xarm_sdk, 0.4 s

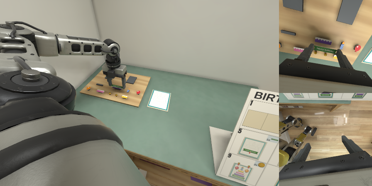R 319 -271 1037, 0 0 -100, 71 -71 0, 100. L 328 521 907, 0 1 -100, 52 -85 -1, 73. Base. Head 49 44. Camera 94 62 1322, 47 55 -69, 75 -66 0
right.set_servo_cartesian([318.9, -270.6, 1037.2, 179.9, -0.2, 45.1])
right.set_gripper_position(771)
left.set_servo_cartesian([328.3, 521.2, 906.6, -179.6, -0.1, 31.3])
left.set_gripper_position(564)
base.move(0.0, 0.0, 0.0)
head.move(49.0, 43.7)

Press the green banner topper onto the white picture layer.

right.set_servo_cartesian([318.8, -270.6, 1037.1, 179.9, -0.2, 45.1])
left.set_servo_cartesian([369.8, 428.1, 904.8, -179.8, 0.0, 31.2])
left.set_gripper_position(503)
base.move(-0.1, 0.0, 0.0)
head.move(48.9, 43.7)
